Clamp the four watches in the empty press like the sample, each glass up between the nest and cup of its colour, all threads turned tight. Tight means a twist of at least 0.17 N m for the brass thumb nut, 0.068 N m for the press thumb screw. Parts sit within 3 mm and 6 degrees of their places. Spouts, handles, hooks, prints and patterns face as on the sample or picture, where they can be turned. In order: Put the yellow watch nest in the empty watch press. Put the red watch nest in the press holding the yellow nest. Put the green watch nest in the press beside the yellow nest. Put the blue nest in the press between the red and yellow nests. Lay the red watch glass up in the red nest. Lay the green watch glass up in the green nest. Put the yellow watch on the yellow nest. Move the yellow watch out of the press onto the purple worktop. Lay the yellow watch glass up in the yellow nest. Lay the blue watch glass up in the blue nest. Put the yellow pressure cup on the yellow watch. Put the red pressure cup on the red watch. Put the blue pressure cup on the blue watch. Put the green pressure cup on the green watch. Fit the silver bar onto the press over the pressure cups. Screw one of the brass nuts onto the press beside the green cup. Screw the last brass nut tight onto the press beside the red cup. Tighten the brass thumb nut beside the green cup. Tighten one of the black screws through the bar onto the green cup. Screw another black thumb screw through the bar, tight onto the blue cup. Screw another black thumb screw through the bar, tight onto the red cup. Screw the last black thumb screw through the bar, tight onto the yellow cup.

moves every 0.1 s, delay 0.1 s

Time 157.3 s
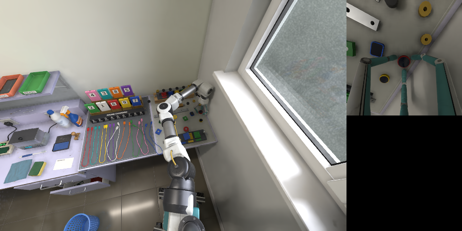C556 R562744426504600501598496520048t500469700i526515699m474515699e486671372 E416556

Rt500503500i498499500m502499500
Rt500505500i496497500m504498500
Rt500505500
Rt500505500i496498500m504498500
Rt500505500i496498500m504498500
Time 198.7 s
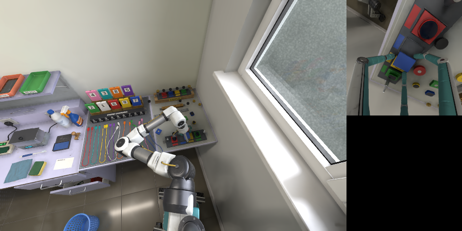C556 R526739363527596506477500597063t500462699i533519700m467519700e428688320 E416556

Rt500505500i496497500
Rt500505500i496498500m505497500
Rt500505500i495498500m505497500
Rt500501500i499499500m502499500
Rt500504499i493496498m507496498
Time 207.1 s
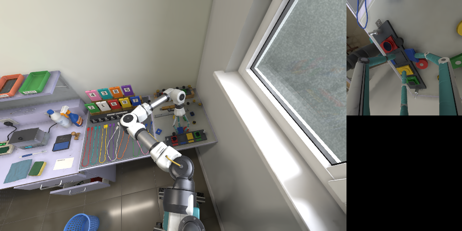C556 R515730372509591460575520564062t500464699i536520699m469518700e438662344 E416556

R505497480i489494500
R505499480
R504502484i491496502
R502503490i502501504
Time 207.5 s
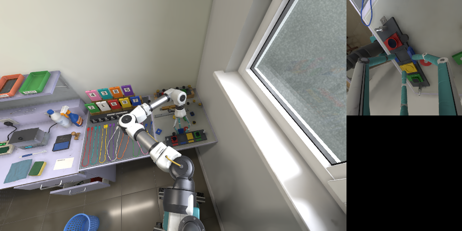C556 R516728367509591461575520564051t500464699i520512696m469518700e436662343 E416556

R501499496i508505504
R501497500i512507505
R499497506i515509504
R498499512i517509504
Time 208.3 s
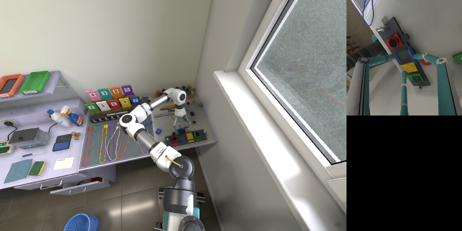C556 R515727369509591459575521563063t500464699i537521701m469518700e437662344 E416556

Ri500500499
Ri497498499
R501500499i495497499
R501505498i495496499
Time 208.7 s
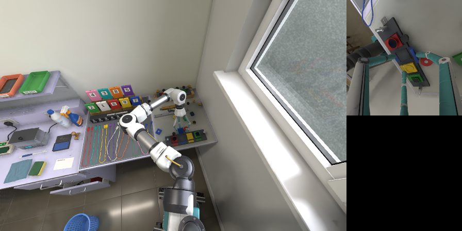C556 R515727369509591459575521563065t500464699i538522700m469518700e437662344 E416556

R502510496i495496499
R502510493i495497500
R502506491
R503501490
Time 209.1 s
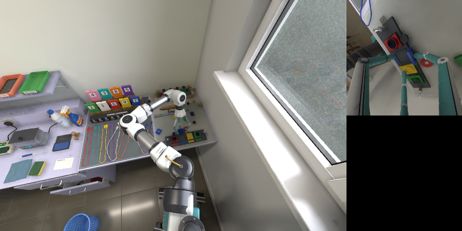C556 R515730368509591459575521563060t500464699i532518700m469518700e437663343 E416556

R503498489
R503498489
R503498490
R503498489
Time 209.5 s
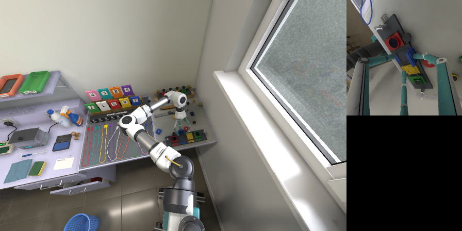C556 R516730365509591459575521563059t500464699i531518700m469518700e436663342 E416556

R503498489
R503499489
R503501489t500497500i502502499m498501499e499498499
R502501492500497502500e500497500
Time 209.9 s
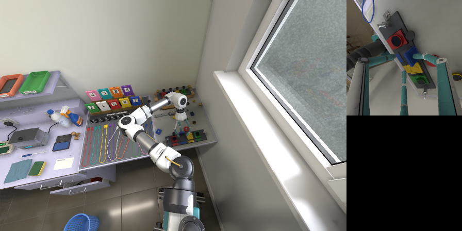C556 R517730362509591459575521563059t500464699i531518700m468518700e436663341 E416556

R501500495501493504500i502501500m498501500
R501499499504484508500
R501499501507476511500
R500499502511468514500
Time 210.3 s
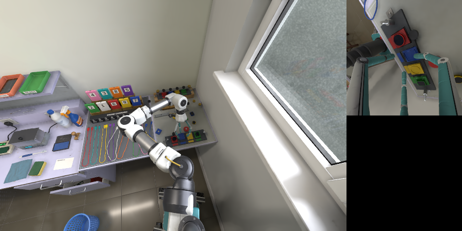C556 R517731361509592462567523570064t500462699i533519700m466519700e435661341 E416556

R500500502514464515500
R500500503517461514500
R500500503518460513500
R500501503518459510500
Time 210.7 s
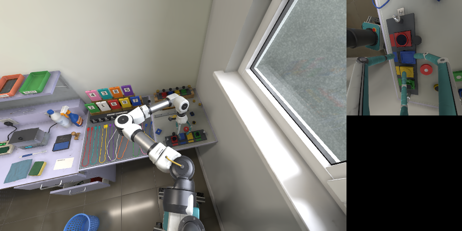C556 R516732363505598479532519593064t500462699i533519700m466519700e433654338 E416556

R500501503516460508500
R501501502513465505500
R500501501509472504500
R501501500506481502500
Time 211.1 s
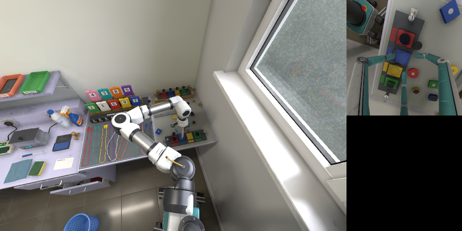C556 R516732366501600497491503600064t500462699i533519700m466519700e432650337 E416556

hold
hold
hold
hold
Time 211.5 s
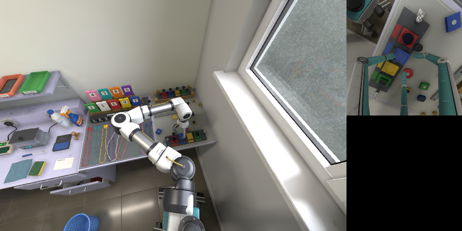C556 R516733366500600501478499598064t500462699i533519700m466519700e432649338 E416556

hold
R502504494
R503508490500501500500
R503510488
R503509490
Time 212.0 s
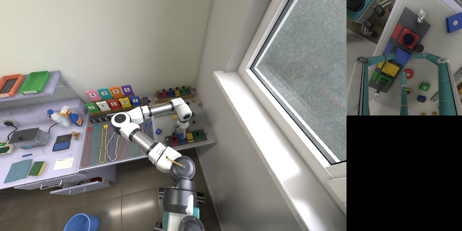C556 R516734365500600500478500598064t500462699i533519700m466519700e432650338 E416556

R502511493
R502513496
R501513497
R501511499
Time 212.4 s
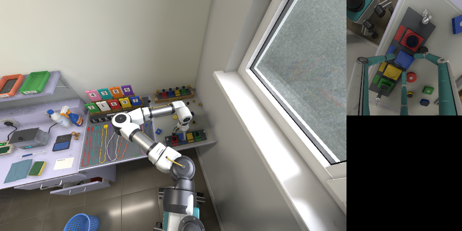C556 R516738363500600500479500598064t500462699i533519700m466519700e432652338 E416556

hold
R501503499
hold
Rt500502500i497499500m503499500
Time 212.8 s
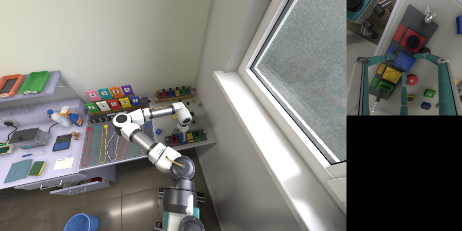C556 R516741363500600500479500598064t500462699i533519700m466519700e432653338 E416556

Rt500505500i495497500m505498500
Rm505498500
Rt500499500i495497500m505497500
Rt500499500i495497500m505497500
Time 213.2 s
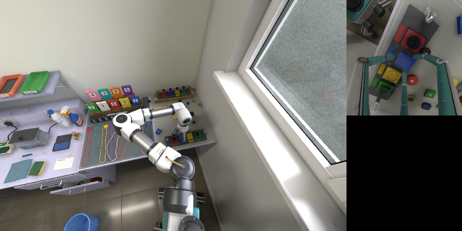C556 R516741363500600500479500598057t500463700i529517700m471517700e432653338 E416556

Rt500501500i498499500m501499500
Rt500506499i494497498m506497498
hold
hold
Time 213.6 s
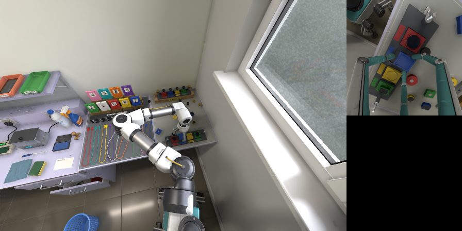C556 R516741363500600500479500598054t500463699i528514700m472515699e432653338 E416556

Ri494500499m505500499
hold
hold
R501499498
R502499496
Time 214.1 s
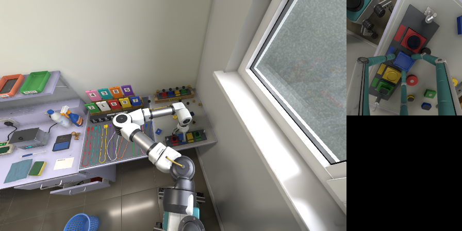C556 R516741363500600500479500598054t500463699i528514699m472515699e432653338 E416556

R502499494
R502498493
R502498493t500501500m506499499
R502498493t500501500i495498499m505498499
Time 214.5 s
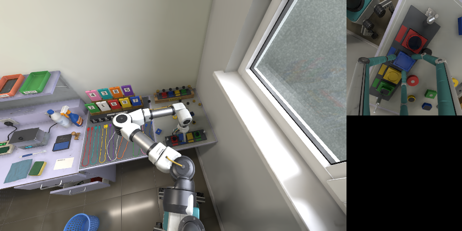C556 R517741361500600500479499598052t500467699i528515699m472515699e432653338 E416556

hold
R502499496
Rt500499500i498500499m502500499
Rt500495500i503503500m497503500
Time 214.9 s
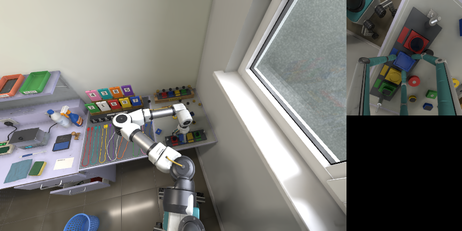C556 R517741360500600501479499598051t500467699i528515699m472515699e432653338 E416556

R501499498t500493500i506505500m494505500
Rt500494501i507505501m493505501
Rm496503501
Ri502501500
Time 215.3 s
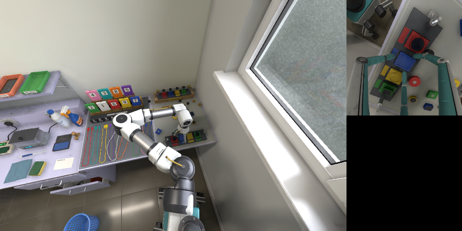C556 R517741360500600500479500598066t500460699i534519700m466520699e432653338 E416556

Ri502501500m498500500
hold
Ri502501500m498501500
Rm498501500
Ri503502500
Rm497501500
R501498499
R501495499
R501490499
R501485500
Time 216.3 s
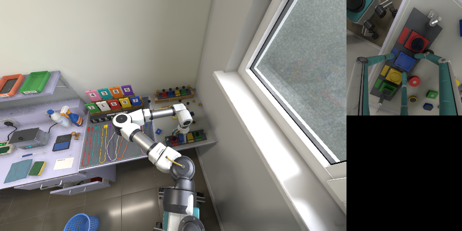C556 R517740360500600500479500598069t500460700i536521699m464521699e432652338 E416556

R503482502t500503500i498499500m502499500
R509485510500499500500t500509500i493495500m508496500
R517491520t500512500i490494500m510494500
R528496535t500506500i490494500m510494500
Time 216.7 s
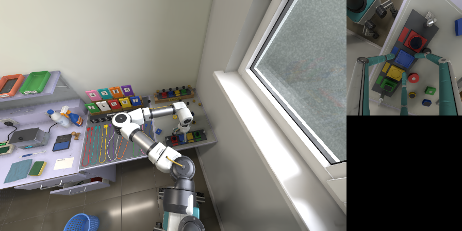C556 R518736362500600501479499598060t500466700i532519699m468518699e434651340 E416556

R538498548500499500500t500504500i496498500m504498500
R545498558500499500500t500502500
R548498563t500507499i496498499m504498499
R547499562500498500500t500501500i498499500m502499500
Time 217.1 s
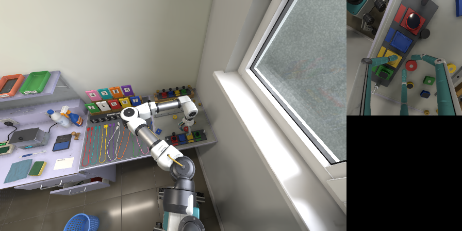C556 R529735377500600500478500597046t500472700i526515699m474515699e447652354 E416556

R544499557
R536501545
R526502532
R515504518
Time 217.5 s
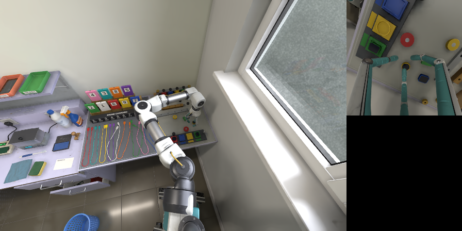C556 R542736394499600499476501597042t500473700i524514699m476514699e460653363 E416556

R508504508
hold
R502501500
hold
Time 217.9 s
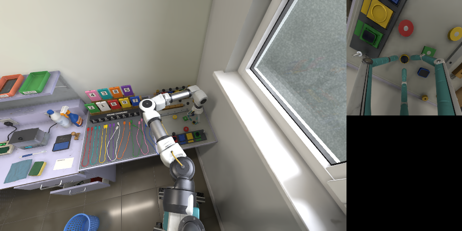C556 R544737397500600500476500597042t500473700i524514699m476514699e462654364 E416556

hold
hold
R500503499
R500509499501499500500
R500514499
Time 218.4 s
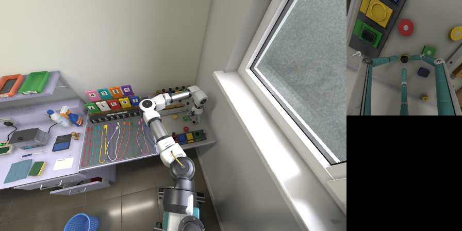C556 R544738397500600500476500597042t500473700i524514699m476514699e462654364 E416556

R501516499
R501514499500500500500
R501510499
R500506499
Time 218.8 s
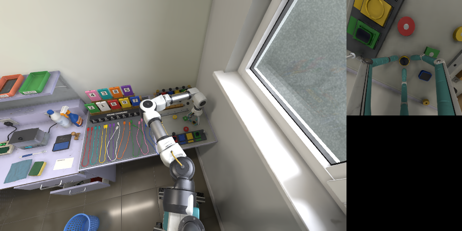C556 R544743397500600500475500597042t500473700i524514699m476514699e462655364 E416556

hold
hold
Rt500503500i498499500m502499500
R501499499t500506500i496498500m504498500
Ri496498500m504498500
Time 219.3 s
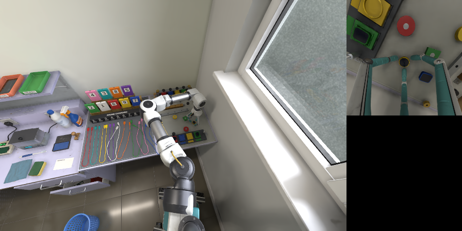C556 R544744397500600500475500597040t500474700i523513699m477513699e462655364 E416556

Rt500506500i496498500m504498500
Rt500506500i496498500m504498500
Rt500506500i496498500m504497500
Rt500502499i498498499m502498499
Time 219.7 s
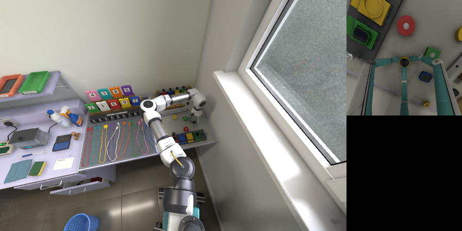C556 R544744397500600500475500597030t500481700i519512700m481512700e462655364 E416556

Rt500506497i493495497m507495497
Rt500509496i489493496m511493496
Rt500509497
hold
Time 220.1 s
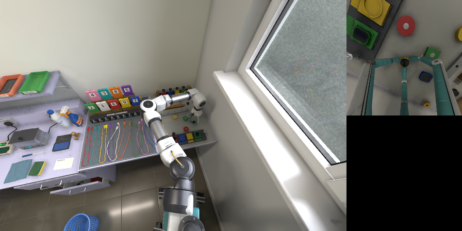C556 R544744397500600500475500597028t500482699i518511699m482511699e462655364 E416556

hold
R500494496
R498487491
R493476478500500499500
R488468464499500498500
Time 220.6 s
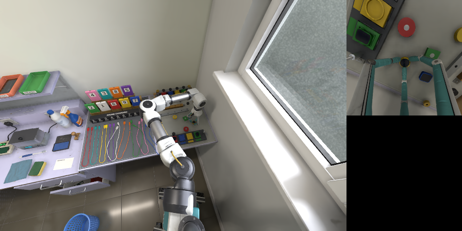C556 R543741395500600500475500597028t500482699i518511699m482511699e460655363 E416556

R482471448498500497500
R478479438498500497500
R477489433497500497500
R477495435497500497500
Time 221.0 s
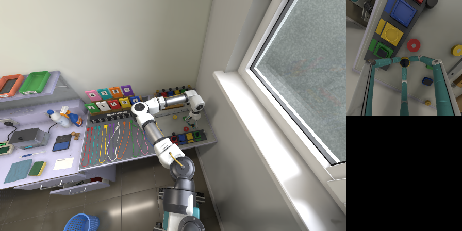C556 R538734378503600499475502597028t500482699i518511699m482511699e449653356 E416556

R482500446
R487503460498500498500
R493505476
R497505488
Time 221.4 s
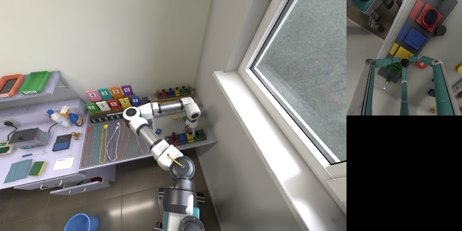C556 R533735364506600497475504597028t500482699i518511699m482511699e441654349 E416556

hold
hold
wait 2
R501502499
R501505499
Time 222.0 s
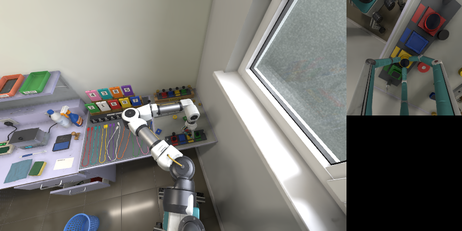C556 R533736363506600496476505597028t500482699i518511699m482511699e441655349 E416556

R501506499t500507499i489495497
R501505499
R501503499
R500502499
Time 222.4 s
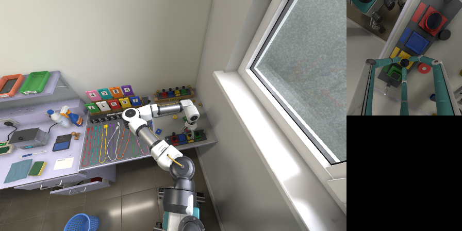C556 R533738363506600496476505597028t500482700i518511699m481511699e441655349 E416556

hold
hold
R500500499501500502500
R501500499502500503500t500508498i490494497m511495497
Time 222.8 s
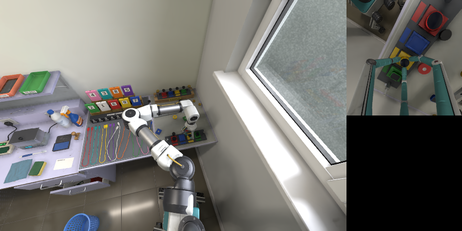C556 R532738363506600496476505597028t500482700i518511699m481511699e441655349 E416556

R502500498503500505500
R503500498504500505500t500506498i492496497m509496497
R503499497503500504500t500502499i497499499m503498499
R502499498t500499500i500501500m499500500
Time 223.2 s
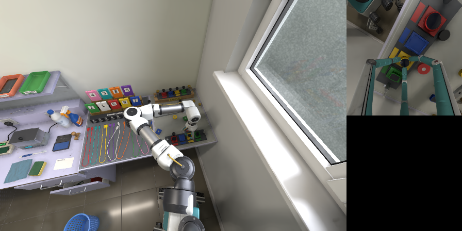C556 R532739363502600499475501597028t500482700i518512699m482512699e444653351 E416556

Rt500498500i501501500m498500500
R501499499t500498500i501501500m498500500
Rt500497500i502501500m498501500
hold
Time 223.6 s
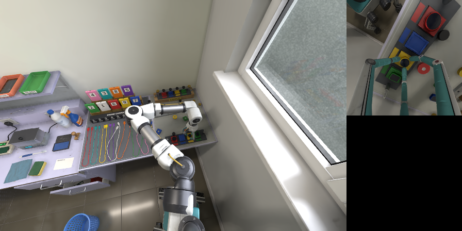C556 R532739363500600500475500597033t500479700i520513699m479512699e445653352 E416556

Rt500496500i501500500
Rt500498500i500499500m501499500
Rm501499500
hold
hold
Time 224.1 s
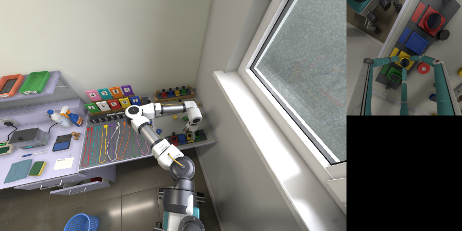C556 R533739363500600500475500597036t500476700i521513699m479512699e445653352 E416556

R501494499
R501489499
R501483500500501500500
R501481502500504500500t500497500i503501500m497501500
R503484512500513501500t500493500i507503500m493504500
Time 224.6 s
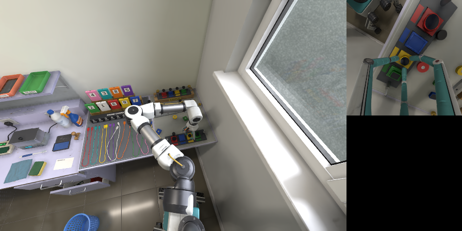C556 R533735363500600500476500597037t500475700i521513699m479512699e445652352 E416556

R506490524500524501500i506503500
R510495543500535501500t500496500
R513497559500542500500m499501500
R514498571500546500500
